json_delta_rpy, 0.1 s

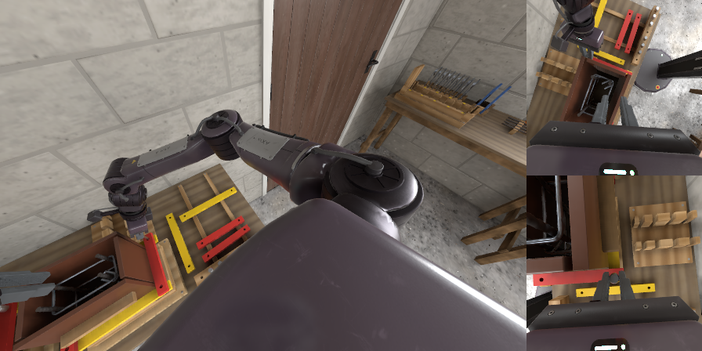R 574 62 189, 10 36 -93, 96 -27 0, 16. L 460 193 407, 0 -26 -97, -100 -1 0, 21. Base. Camera 104 -55 810, 38 -46 -80, -77 -64 0

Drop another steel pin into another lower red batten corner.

{"right": {"position": {"x": 0.1, "y": -0.2, "z": -4.3}, "grip": 0.00}}
